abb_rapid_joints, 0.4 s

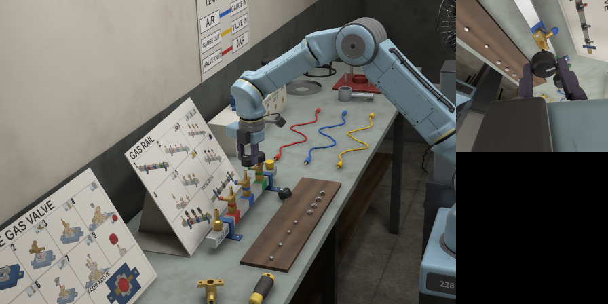R joints 100 42 4 82 -21 65 -92, -21 -583 157, 0 0 -100, -36 -93 0, 36. Torso joints 530. Base. Camera 1588 69 925, -84 -38 -39, -39 92 -5
MoveAbsJ [100.4,41.7,4.2,82.5,-21.1,65.5,-92.2], vmax, fine, tool0;
g_MoveTo 35.9;
Set_torso [530.1];
Set_base [0.0,0.0,0.0];

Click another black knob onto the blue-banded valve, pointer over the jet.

MoveAbsJ [100.5,43.0,5.3,81.9,-22.0,64.8,-95.8], vmax, fine, tool0;
g_MoveTo 0.0;
Set_base [-0.1,0.0,0.0];
